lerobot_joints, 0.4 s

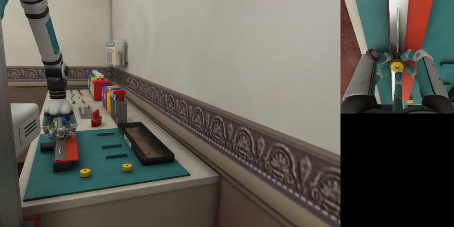R joints 7 38 109 0 33 124, 557 -60 72, 0 0 -100, -66 -75 0, 39, tips 0 -29 146, 27 -10 146, 17 22 146, -12 22 144, -27 -9 146. Torso joints 739. Camera -502 -309 411, 96 -17 -23, -17 -99 3
{"j1.pos": 7.1, "j2.pos": 37.6, "j3.pos": 109.4, "j4.pos": 0.3, "j5.pos": 33.0, "j6.pos": 124.0, "grip.pos": 25, "thumb_x.pos": 0.0, "thumb_y.pos": -29.0, "thumb_z.pos": 146.2, "index_x.pos": 26.6, "index_y.pos": -10.0, "index_z.pos": 146.0, "middle_x.pos": 17.4, "middle_y.pos": 21.7, "middle_z.pos": 145.8, "ring_x.pos": -12.0, "ring_y.pos": 22.4, "ring_z.pos": 144.4, "little_x.pos": -27.2, "little_y.pos": -8.6, "little_z.pos": 146.3, "t1.pos": 738.9}

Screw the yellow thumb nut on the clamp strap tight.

{"j1.pos": 7.0, "j2.pos": 37.7, "j3.pos": 109.5, "j4.pos": 0.3, "j5.pos": 32.9, "j6.pos": 124.0, "grip.pos": 29, "thumb_x.pos": 0.0, "thumb_y.pos": -29.4, "thumb_z.pos": 146.4, "index_x.pos": 27.1, "index_y.pos": -8.8, "index_z.pos": 146.8, "middle_x.pos": 18.0, "middle_y.pos": 23.5, "middle_z.pos": 145.6, "ring_x.pos": -23.4, "ring_y.pos": 25.3, "ring_z.pos": 147.3, "little_x.pos": -27.5, "little_y.pos": -8.8, "little_z.pos": 146.2, "t1.pos": 738.8}
